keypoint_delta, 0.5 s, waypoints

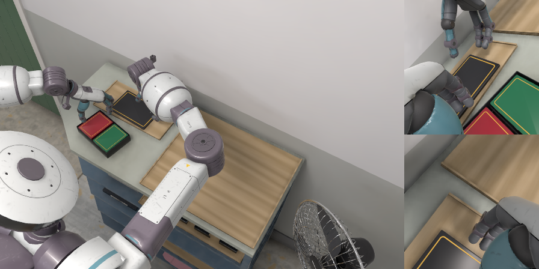R -187 1316 1074, -44 85 29, 75 53 -39, 76, tips 22 10 153, 30 106 155, 6 106 154. L -394 1312 1026, -5 100 -4, -86 -6 -50, 87, tips 21 -5 153, 30 -111 155, 6 -115 155. Base. Camera 2267, 2 81 58, 100 -3 0

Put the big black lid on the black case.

R495500503503502499496498503i500500499m500500500 L517491563545480430441508490t500495500i500505500m500508500 B500500500
